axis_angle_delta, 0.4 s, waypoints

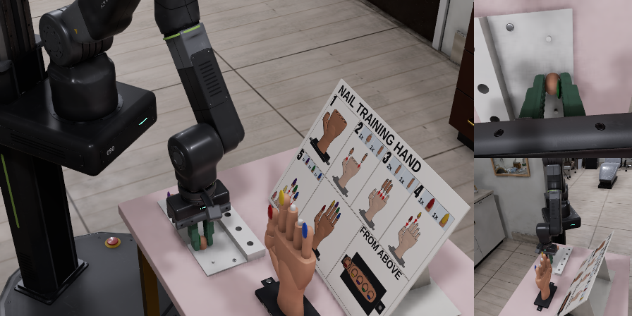R 469 -193 22, 2 4 -100, -57 -82 -5, 17. Camera 1022 -1111 1018, -37 71 -60, 89 46 0

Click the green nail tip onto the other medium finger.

position: 2.4 -0.8 15.1; rotation: -0.47 -0.88 0.06 0.1; gripper: 0.0
